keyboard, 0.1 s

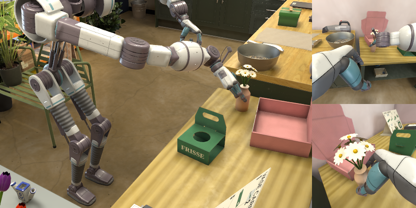R 414 828 1419, 66 75 -4, -6 0 -100, 52, tips 22 8 153, 21 106 155, 8 54 93. L 178 718 1747, -20 84 -50, -93 -1 37, 47, tips 21 -12 153, 21 -104 155, 9 -54 93. Base. Camera 918, -1 53 85, 100 2 0

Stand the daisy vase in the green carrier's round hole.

R> x5 thumb 0 1 0 index 0 -3 0
